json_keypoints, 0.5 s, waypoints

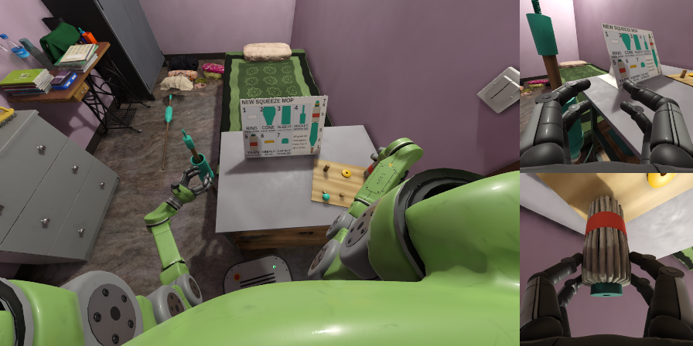R 399 -660 959, 31 -53 -79, 87 50 0, 63, tips 18 -40 147, 18 39 146, -18 39 146, -18 -38 147. L 550 139 917, 70 -71 -4, -71 -70 0, 46, tips 18 31 146, 18 -31 147, -18 -31 147, -18 31 146. Base. Camera 98 -17 1600, 50 -12 -86, -23 -97 0
{"right": {"points": [362.5, -596.8, 1053.7, 363.4, -681.1, 958.8, 435.3, -639.8, 959.0], "thumb": [18.4, -39.8, 146.6], "index": [18.4, 39.2, 146.4], "middle": [-18.4, 38.8, 146.2], "ring": [-18.4, -38.0, 146.6]}, "left": {"points": [465.2, 224.5, 921.6, 526.4, 116.3, 916.8, 572.9, 162.5, 916.7], "thumb": [18.4, 30.8, 146.3], "index": [18.4, -30.8, 146.6], "middle": [-18.4, -30.8, 146.7], "ring": [-18.4, 30.6, 146.3]}, "base": [0.0, 0.0, 0.000]}

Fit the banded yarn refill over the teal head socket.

{"right": {"points": [363.2, -595.9, 1165.0, 370.4, -677.2, 1070.8, 429.3, -643.4, 1070.5], "thumb": [18.4, -26.6, 144.7], "index": [18.4, 18.1, 142.7], "middle": [-18.4, 18.2, 142.6], "ring": [-18.4, -16.4, 142.8]}, "left": {"points": [465.1, 224.5, 921.6, 526.2, 116.1, 916.9, 573.1, 162.7, 916.7], "thumb": [18.4, 31.4, 146.4], "index": [18.4, -31.7, 146.7], "middle": [-18.4, -30.3, 146.7], "ring": [-18.4, 30.5, 146.4]}, "base": [0.0, 0.1, 0.000]}
